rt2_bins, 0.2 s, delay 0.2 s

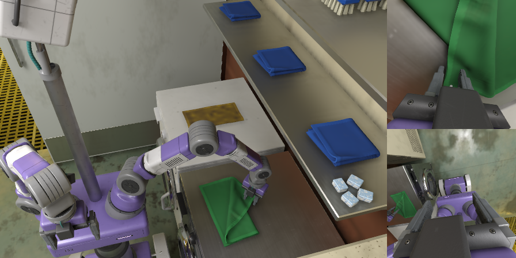R 363 9 1302, 0 0 -100, 0 -100 0, 94. L 105 634 864, -5 -4 -100, -76 -65 7, 35. Camera 835 198 2091, -69 17 -70, 25 97 0

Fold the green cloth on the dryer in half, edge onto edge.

0 128 128 128 128 128 128 0 126 126 128 128 128 128 224
